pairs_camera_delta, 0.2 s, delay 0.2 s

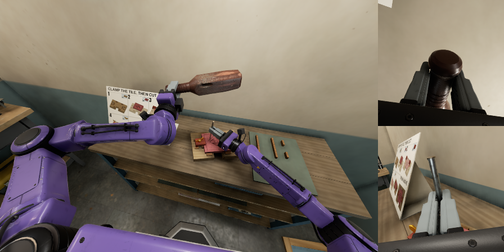R 123 19 666, -71 -53 46, 70 -52 48, 7. L -52 -143 487, 15 -75 64, -14 -66 -74, 34. Base. Camera 648, 0 -68 -73

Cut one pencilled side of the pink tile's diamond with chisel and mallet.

R: position x=-1 y=-1 z=+2 rotation rx=-0.1 ry=+0.1 rz=-0.1 grip=-7 | L: position x=-3 y=+47 z=+50 rotation rx=-0.1 ry=-0.3 rz=+1.0 grip=-34
